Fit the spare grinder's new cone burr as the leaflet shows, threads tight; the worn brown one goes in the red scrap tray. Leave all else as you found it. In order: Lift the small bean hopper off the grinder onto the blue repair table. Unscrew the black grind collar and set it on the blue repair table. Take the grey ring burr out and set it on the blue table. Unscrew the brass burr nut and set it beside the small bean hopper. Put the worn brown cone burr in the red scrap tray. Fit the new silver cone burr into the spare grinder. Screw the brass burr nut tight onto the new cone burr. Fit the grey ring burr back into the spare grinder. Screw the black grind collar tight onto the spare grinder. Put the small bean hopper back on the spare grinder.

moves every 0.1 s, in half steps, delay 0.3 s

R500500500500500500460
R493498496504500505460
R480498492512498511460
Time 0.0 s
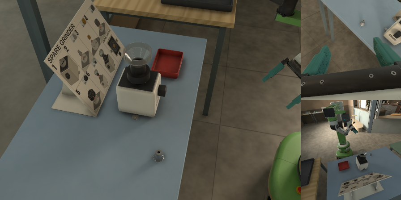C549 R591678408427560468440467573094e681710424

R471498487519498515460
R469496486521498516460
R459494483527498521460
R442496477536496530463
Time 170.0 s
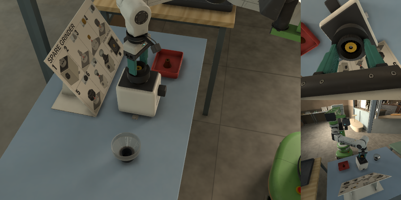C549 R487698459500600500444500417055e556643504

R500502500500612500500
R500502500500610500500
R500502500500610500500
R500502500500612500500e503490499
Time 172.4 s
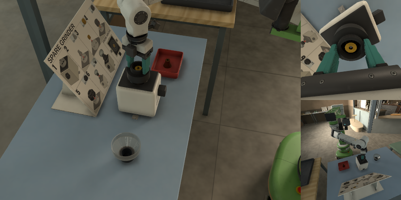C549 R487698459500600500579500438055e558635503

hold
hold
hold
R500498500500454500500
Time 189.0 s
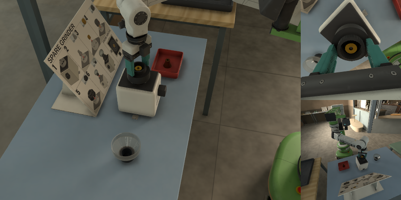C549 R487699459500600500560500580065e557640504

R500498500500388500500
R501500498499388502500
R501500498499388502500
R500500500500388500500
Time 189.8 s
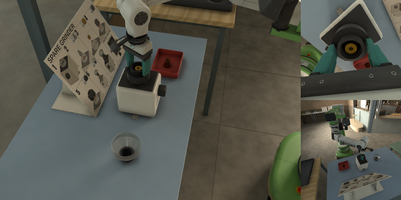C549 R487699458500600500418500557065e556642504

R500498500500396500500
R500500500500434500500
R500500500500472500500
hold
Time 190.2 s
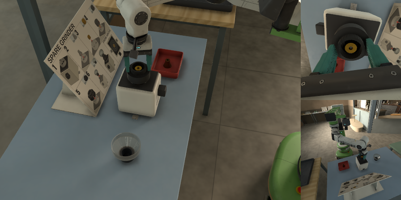C549 R487699459500600500402500480065e556643504

R500500500500500500478
hold
hold
hold
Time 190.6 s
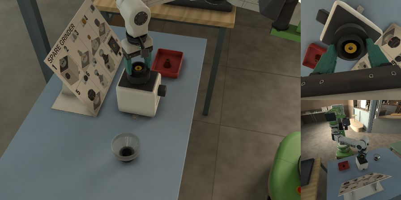C549 R487699459500600500413500451065e556644504

hold
hold
hold
hold
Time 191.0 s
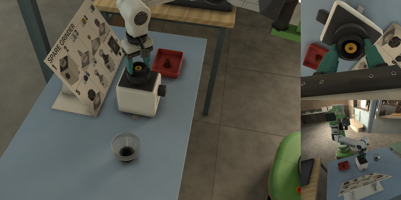C549 R487699459500600500412500452056e556644504

R500498500500544500500
R500498500500588500500
R500498500500608500500e501488498
R500498500500608500500
R500498500500610500500
R500498500500610500500
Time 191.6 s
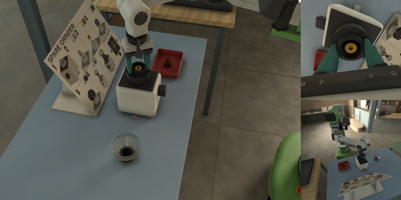C549 R487699459500600500405500470055e556644504

R500498500500610500500
R498498499500608500500
R498498499500608500500
R498498499500610500500
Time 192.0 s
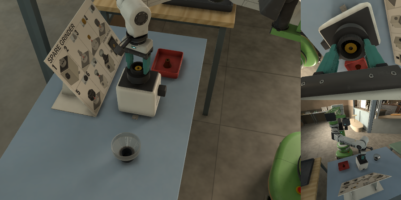C549 R487699459500600500416500555055e556642505

R500498500500610500500
R500498500500608500500
R500498500500608500500
R498498499500610500500
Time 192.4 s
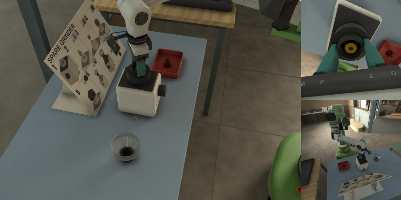C549 R488699459500600500469500595055e557641504

R500498500500612500500
R500498500498614499500
R500498500498618499500
R499498502500620500500
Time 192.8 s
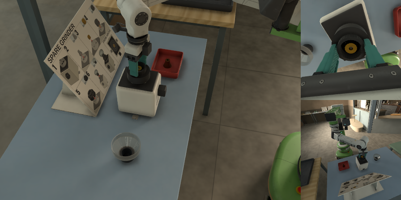C549 R487699459499600500543500590056e557639504

R500498500500616500500
R500498500499608502500
R499498502500572500500
R499498502500534500500
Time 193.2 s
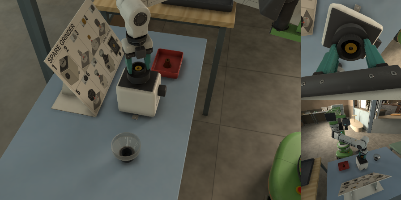C549 R487699459500600500597500524056e557638503

hold
hold
R500498500500542500500
R500500500500574500500e503486495
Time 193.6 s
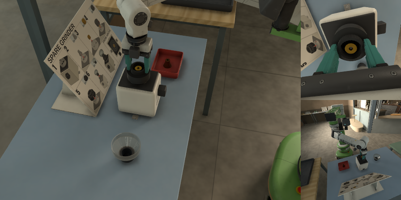C549 R487699459500600500597500476056e557637503

R500500500500560500500
R500500500500532500500
hold
hold
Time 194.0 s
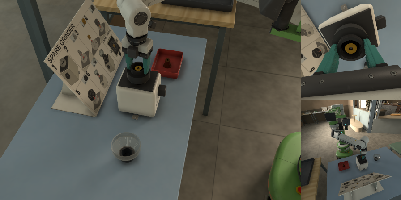C549 R487699459500600500589500454056e557636503

R500498500500506500517
hold
hold
hold
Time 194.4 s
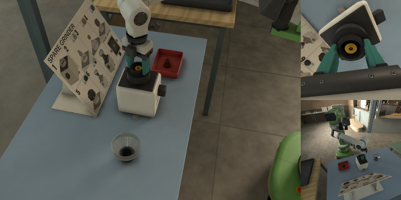C549 R487699459500600500583500444055e558635503

hold
hold
R500496500500500500500
R500478500499496502500
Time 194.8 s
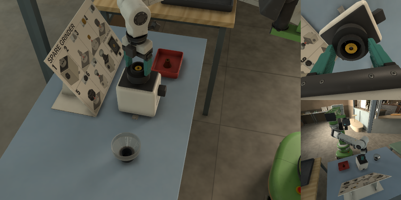C549 R487699459500600500582500442072e558635503

R499456497498488504460
R495444484496466512460
R489448469494442520460
R485470451496428525500
R481492441497426528460
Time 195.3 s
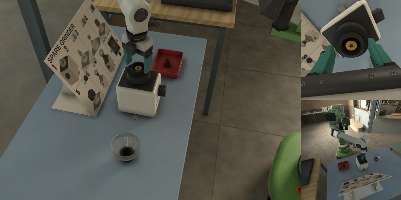C549 R487695459499600499583501445072e558633503

R478510434500428530467
R479520437502430530500
R480526438506430532500
R482528439508430533500
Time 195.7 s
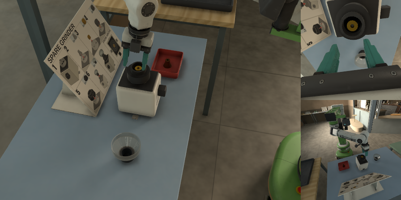C549 R484688449485599492598514488050e559630504

R481530441511430535500
R481534441515432537500
R482534443517434541500
R484534444519436541500
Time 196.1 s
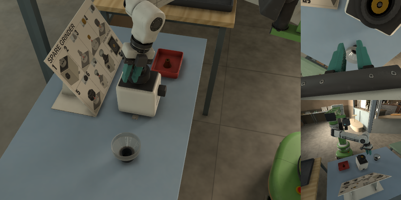C549 R480693437469594484586535537026e558634503

R482536448522438541500
R482538448525440542500
R484540449529442544500
R486538450531444545500
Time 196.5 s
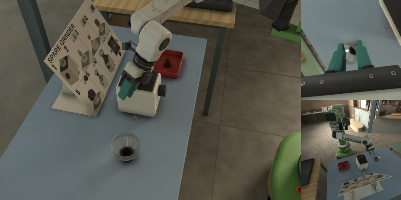C549 R476700426455586477552546572026e556639501

R485542451532446546500
R486544454534450547500
R487544460534454547500
R489540469532460542500
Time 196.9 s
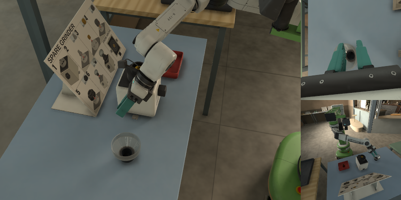C549 R472709414440574469496536593026e555643496

R495526484520476526500
R499508493
hold
R500498500500500500500
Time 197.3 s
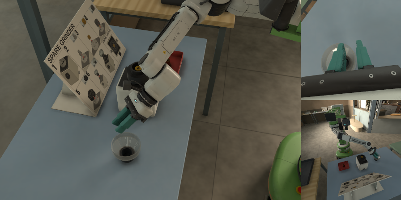C549 R469718406429561464458505591026e553646488

hold
hold
R501522503
R501544503
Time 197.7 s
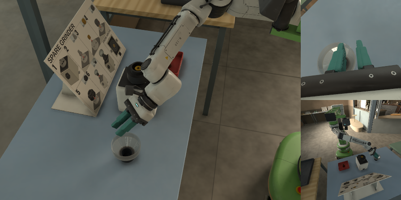C549 R469719404428559463454500589026e553647487

R500550500
R500536500e497522492
R500520500
hold
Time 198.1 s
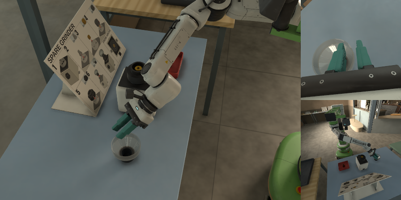C549 R469725405428559463454500589026e553650487

hold
R500498500500500500474
hold
hold
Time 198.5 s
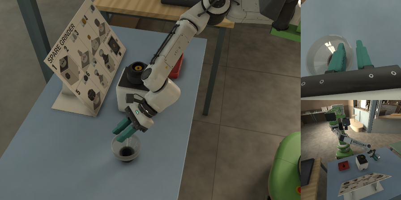C549 R469729405428559463454500589026e552653486

hold
hold
hold
hold
hold
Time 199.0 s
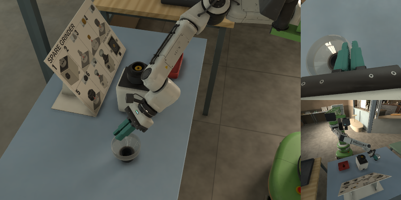C549 R469728405428559463454500589008e552653486

R502476501500502500500
R503448506
R505420525500506500500
R507410547500510500500e516426542
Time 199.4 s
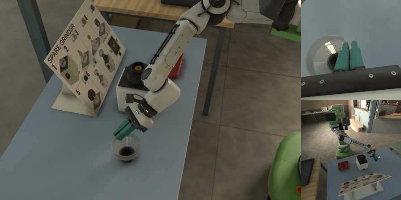C549 R469728405428559463454500589007e552653486

R511404562500512500500e522418550
R515408571500512500500e528424559
R516412578500512500500e529446574
R516416583501512498500e529468583
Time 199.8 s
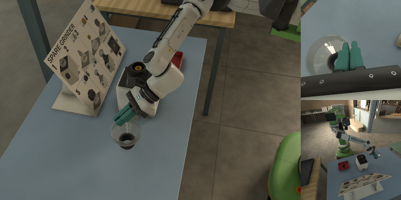C549 R470712411426559467459500591007e554643492

R515418584501512498500e531488593
R516420587500512500500e532504595
R516424590497512501500e537500589
R517426592498512499500e541496582
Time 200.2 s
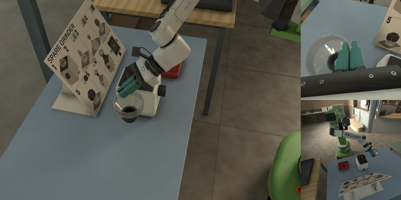C549 R473696425424559472466500594007e560631506

R518430595500512500500e545492578
R519438598500512500500e544502575
R519452602500512500500e547510574
R520470601500512500500
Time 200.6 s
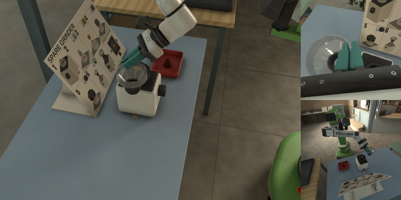C549 R477678446422559479475500597007e567630524

R515502575500510500500
R507526542500506500500
R502526517500504500500
R502510505
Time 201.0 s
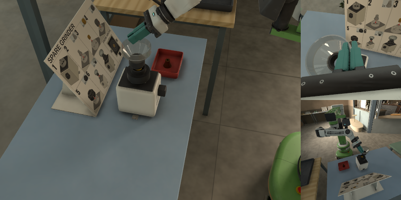C549 R481670466420559486483500599007e577630539

hold
hold
R496502500501500494500
R492504498502500488500
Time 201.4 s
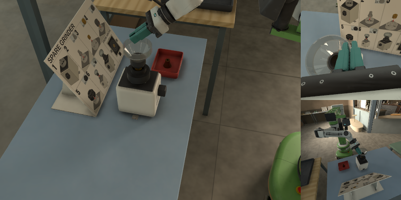C549 R482674470420559488485500599007e579632542

R490508497502500483500
R495510497501500485500
R498512499500500491500
R500510500
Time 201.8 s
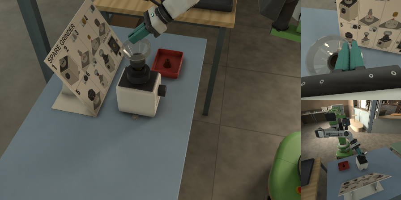C549 R481675470424564489485500599007e578632541

R498508499
R496504498
R500502500501500503500
R504502502498500508500
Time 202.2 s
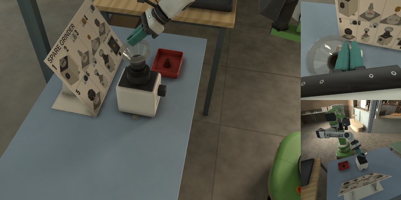C549 R480677470427568489485500599007e576633539

R508504502498500512500
R510502503497500514500
R506500501
R504500500500500504500
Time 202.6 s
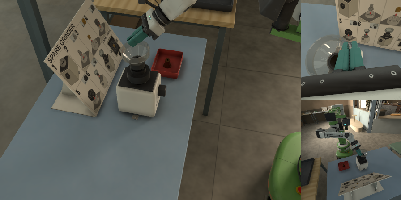C549 R480678470426566489485500599007e577633540

R501500498
R500500500500500500500
R500498500
hold
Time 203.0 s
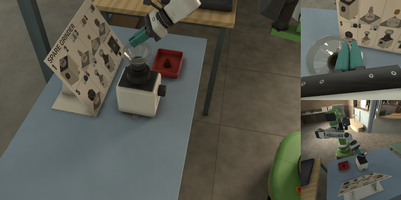C549 R481679470422561488485500599007e578634542

R503502499499500502500
R503508499500500504500
R504510500500500504500
hold
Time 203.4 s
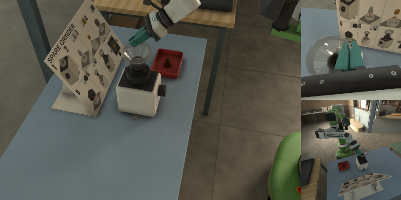C549 R481679470422561488485500599007e578634542

hold
hold
R500502500500500500519
hold
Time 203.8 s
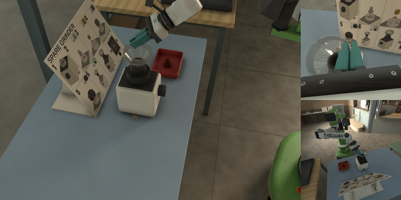C549 R482680470420559488485500599007e578635542

hold
hold
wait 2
R500486500
R500464500e506476497
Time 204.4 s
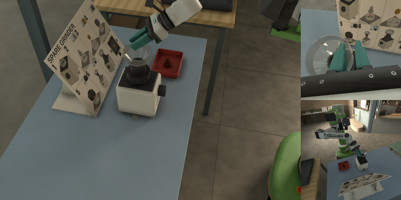C549 R482680470420559488485500599026e578635542

R512442506500502500540e517462502
R533432515500504500540e527472517
R559442529500506500540e541488535
R583466539500508500540e556490547
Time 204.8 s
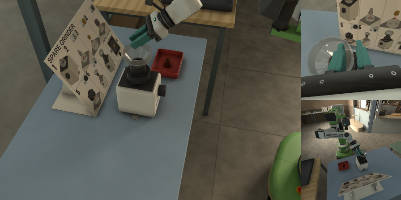C549 R482677470420559488485500599026e579633542

R598486546500508500540e567490553
R599496547500508500540e567510557
R589500542501506498540e558516548
R571500532501506498540
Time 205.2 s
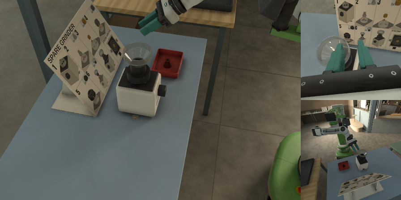C549 R493666475419559491489500599036e587629548

R545500521
R521502511
hold
hold
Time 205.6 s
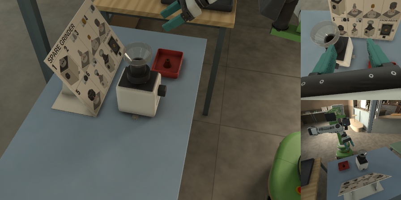C549 R511665483419559495494500600072e600630558

hold
hold
hold
hold
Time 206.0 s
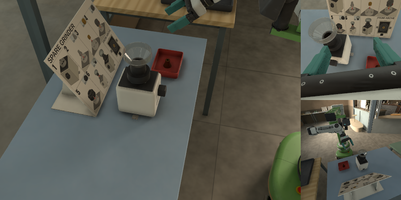C549 R514666485419559496494500600094e602630559

hold
hold
hold
hold
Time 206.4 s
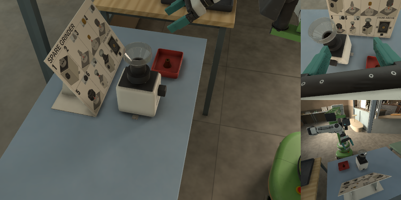C549 R514666485419559496494500600094e602630559

hold
hold
hold
hold
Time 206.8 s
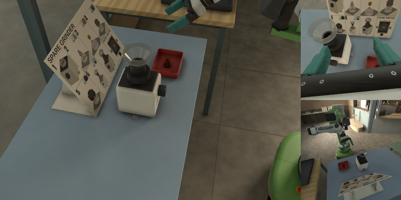C549 R514666485419559496494500600094e602630559

done
